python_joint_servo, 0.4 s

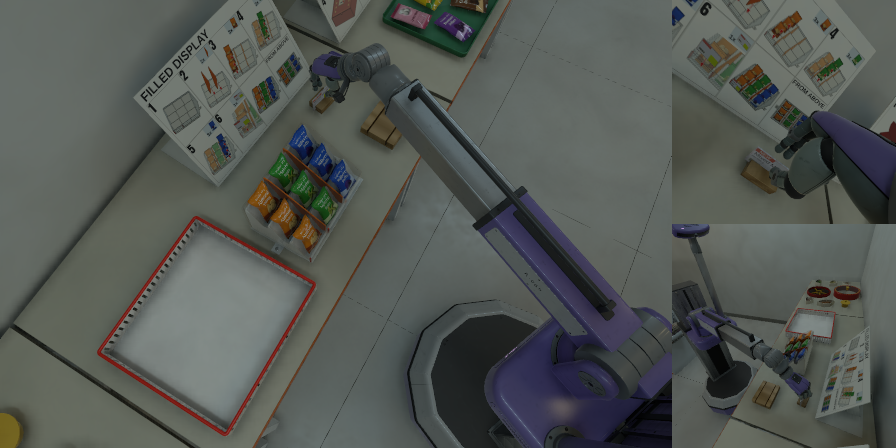R joints -1 96 285 10 -54 -16, 935 58 67, 9 2 -100, 97 24 9, 20, tips 15 30 122, 24 65 123, 6 65 123, -9 31 78, -18 32 70. Torso joints 534. Base. Camera 319 489 1097, 27 -21 -94, -60 -80 1
arm.servo_j([-0.016, 1.667, 0.285, 0.181, -0.950, -0.275])
arm.gripper.move(0.020)
arm.move_thumb(0.015, 0.030, 0.122)
arm.move_index(0.024, 0.065, 0.123)
arm.move_middle(0.006, 0.065, 0.123)
arm.move_ring(-0.009, 0.031, 0.078)
arm.move_little(-0.018, 0.032, 0.070)
torso.move(0.534)
base.move(0.000, 0.000, 0.000)

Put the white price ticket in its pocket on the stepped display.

arm.servo_j([-0.015, 1.649, 0.284, 0.187, -0.936, -0.283])
arm.move_index(0.024, 0.065, 0.122)
arm.move_middle(0.006, 0.066, 0.123)
arm.move_ring(-0.009, 0.031, 0.077)
arm.move_little(-0.017, 0.032, 0.070)
